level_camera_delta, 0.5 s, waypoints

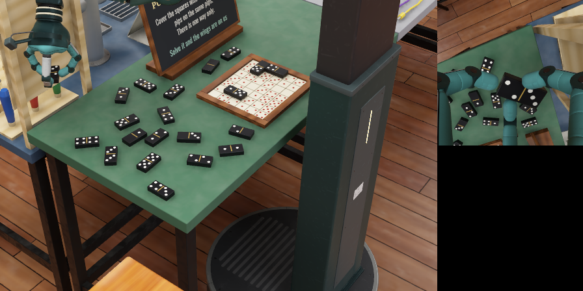R -404 989 1435, -10 100 0, -2 0 100, 34, tips 0 -25 136, 22 13 137, -22 13 137. Base. Camera 1168, 0 64 77, 100 0 0

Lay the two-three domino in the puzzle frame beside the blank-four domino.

R661502587489566501485t500499500i496498498m504498498 B500500500
